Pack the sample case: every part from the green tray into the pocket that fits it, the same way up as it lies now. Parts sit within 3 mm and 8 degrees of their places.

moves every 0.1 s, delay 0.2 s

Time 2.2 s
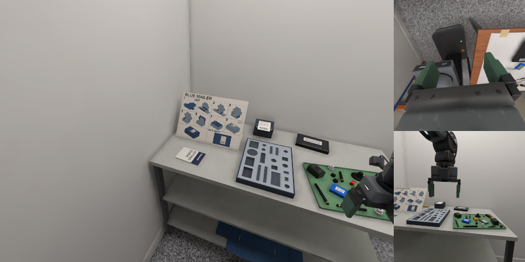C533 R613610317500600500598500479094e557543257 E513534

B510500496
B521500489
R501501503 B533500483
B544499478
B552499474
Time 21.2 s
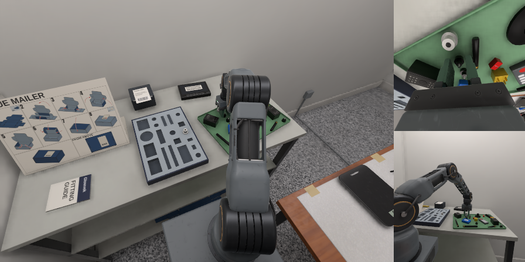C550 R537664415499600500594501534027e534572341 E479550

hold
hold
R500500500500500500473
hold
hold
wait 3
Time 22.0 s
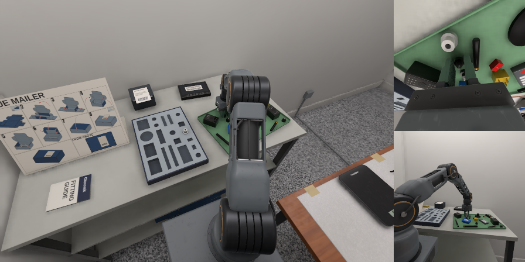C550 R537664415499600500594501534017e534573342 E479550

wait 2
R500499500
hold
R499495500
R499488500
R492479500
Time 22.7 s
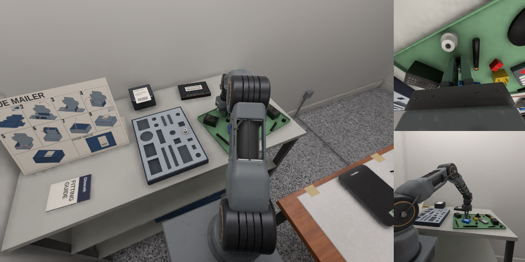C550 R537664415499600500594501534010e534573342 E479550

R480472499
R467474498500499500500
R456483498
R449493498500498500500
R447498498500497500500
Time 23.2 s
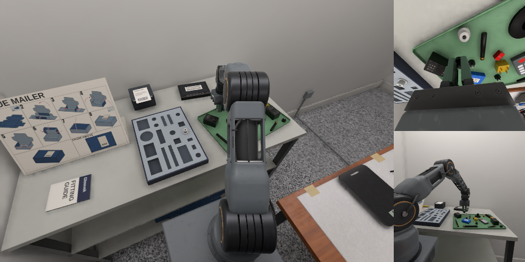C550 R528653415500600500594500534010e530567338 E479550

R447499498
R448501497500498501500
R449502497500498501500
R450501498500498500500
R456503498
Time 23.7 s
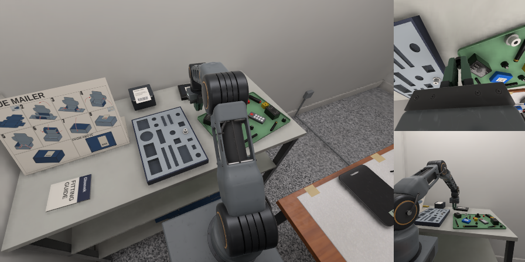C550 R499651413500600500593500538010e517568337 E479550

R467506499
R478507499500499501500
R487507499
R494506500
R498504500
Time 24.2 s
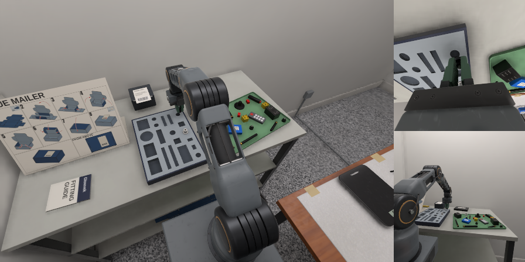C550 R478653412500600500592500540010e507573338 E479550

R499502500
R500501500
hold
hold
hold
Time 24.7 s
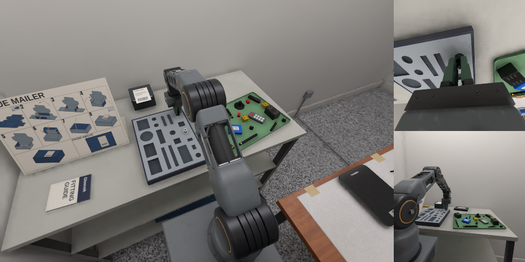C550 R476656412499600500592501540010e506575338 E479550

hold
hold
R500500500
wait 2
R500501500
R500504500
R500506500
R500506500
R500505500
R500505500
R500506500
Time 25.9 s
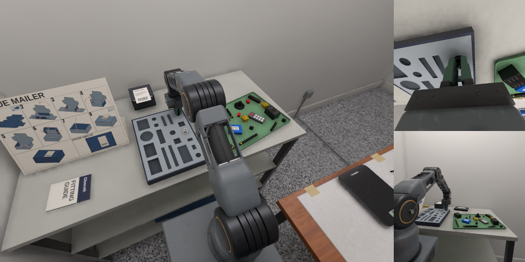C550 R476658412499600500592501540010e506576339 E479550

R500504500
hold
R500500500
hold
hold
R500500500500500500521
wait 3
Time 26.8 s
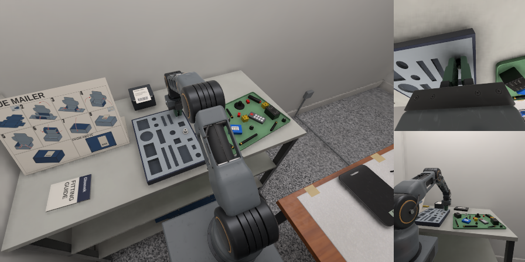C550 R476660412499600500592501540010e505577339 E479550

hold
hold
hold
hold
R500496500
R500490500
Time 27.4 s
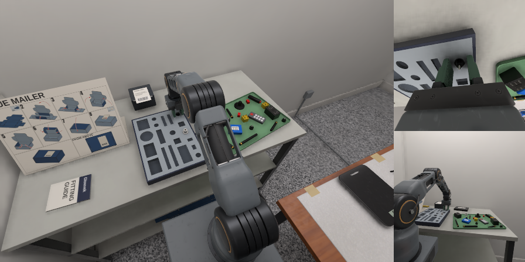C550 R476660412499600500592501540031e505577339 E479550

R507483502
R520477505500501500500
R533480508
R543490510500501500500
R548498512500502500500
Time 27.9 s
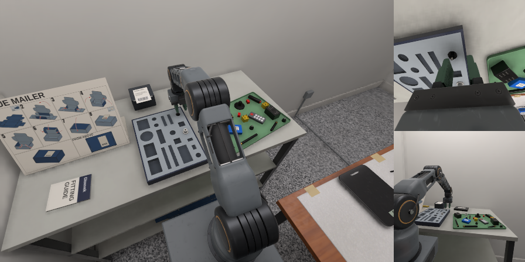C550 R482652413499600500592501539031e508573338 E479550

R549500512500503500500
R549500512500503499500
R549500512500502499500
R548501512500502500500
R546501511500502500500
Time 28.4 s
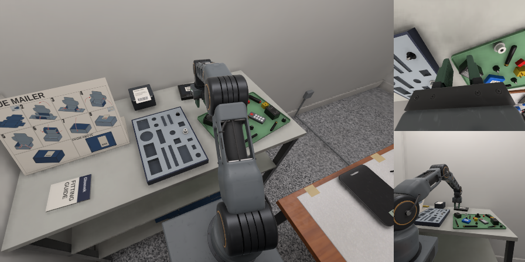C550 R509650420500600500593500535031e520572341 E479550

R538504509
R528507507
R517509505
R509508502
R503506500
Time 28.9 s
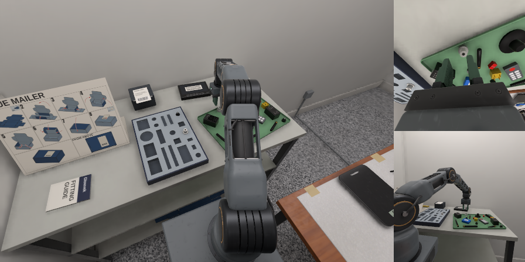C550 R530653425499600500594501534031e530577344 E479550

R501504500
hold
R500501500
R500501500
hold
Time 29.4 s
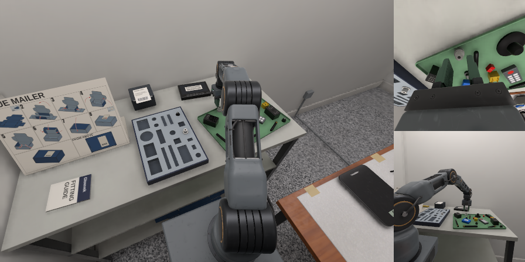C550 R531655426500600500594500534031e531579345 E479550

hold
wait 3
R500504500
R500510500
R500515500
R500517500
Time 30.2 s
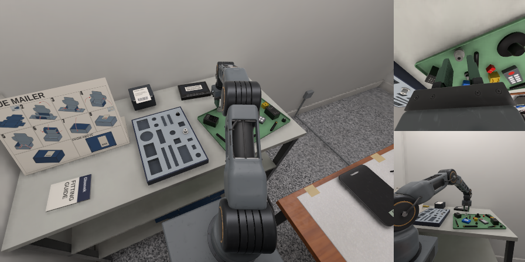C550 R531657426500600500594500534031e531579346 E479550

R500514500500501500500
R500509500
R500504499
hold
hold
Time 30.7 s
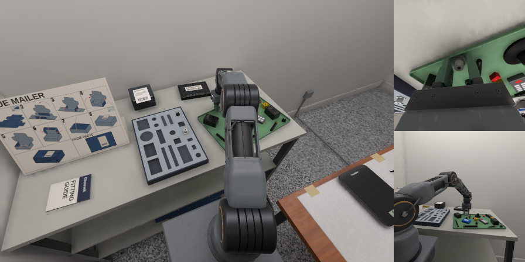C550 R531664426500600500594500533031e531583347 E479550

hold
R500500501500500500469
hold
hold
hold
hold
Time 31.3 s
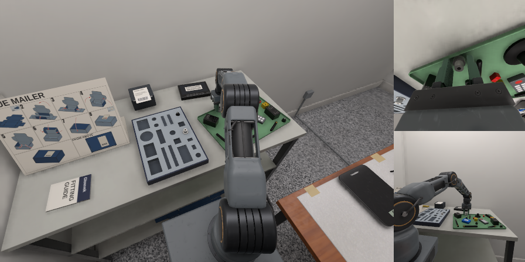C550 R531664426500600500594500533031e531583347 E479550

hold
hold
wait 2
R500499500
R500497500
R500491499
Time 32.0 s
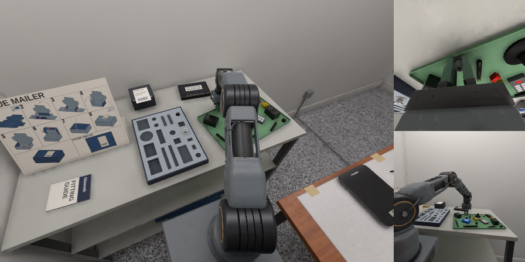C550 R531664426500600500594500533016e531583347 E479550

R498484498
R489475492
R478470485500499500500
R467477476
R461488471499499500500
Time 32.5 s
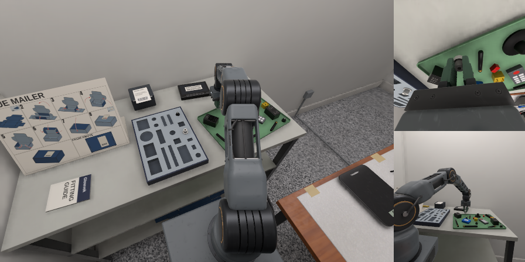C550 R528655423500600500594500533016e530578344 E479550

R458495469499498500500
R457499468500498500500
R457500468500498500500
R457500468
R457500469499498501500
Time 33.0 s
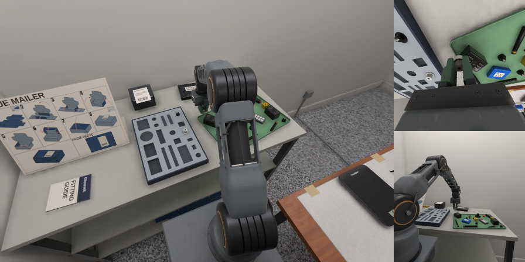C550 R506650406500600500593500536016e521563333 E479550

R457500468
R458501469500498500500
R461503471
R468505476
R477507483
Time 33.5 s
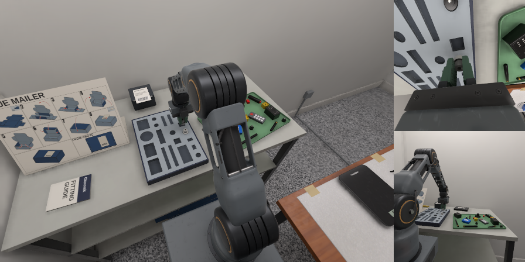C550 R482650389500600500592500539016e511556323 E479550

R486508490
R493508495
R497505498
R499503499
R500502500
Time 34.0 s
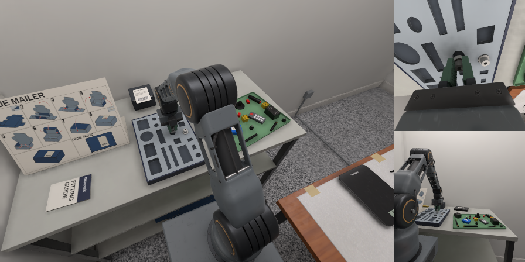C550 R473654381500600500592500539016e506555321 E479550

hold
hold
R500500500
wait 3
R500501500
R500504500
R500505500
R500506499
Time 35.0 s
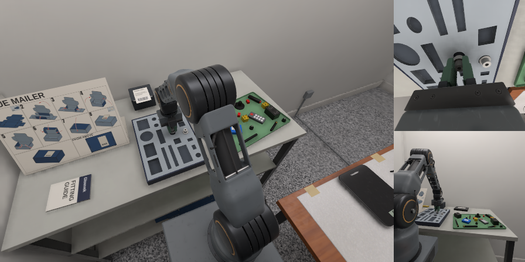C550 R473655381500600500592500539016e506556321 E479550

R500506499500499500500
R500505500
R500506500
R500499500
hold
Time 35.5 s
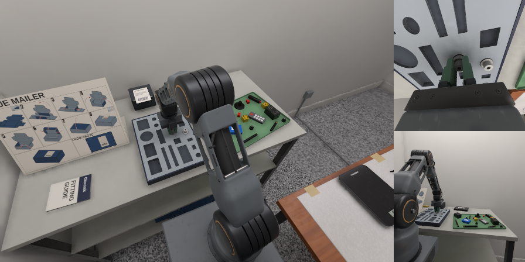C550 R473658381500600500592500540016e505557322 E479550

hold
hold
hold
hold
R500501500
hold
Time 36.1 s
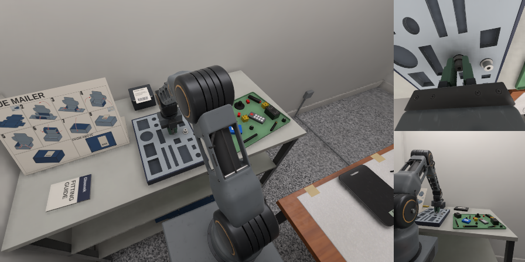C550 R473658381500600500592500540016e505557322 E479550

R500501500
hold
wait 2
R500501500
R500503500
R500505500
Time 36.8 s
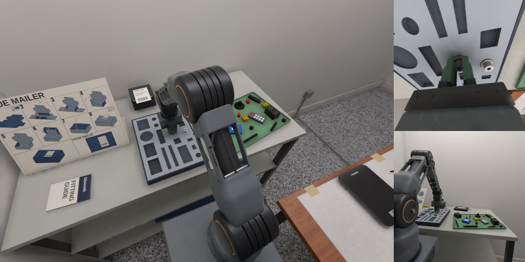C550 R473658381500600500592500540016e505557322 E479550

hold
R500501500
hold
hold
R500500500500500500510
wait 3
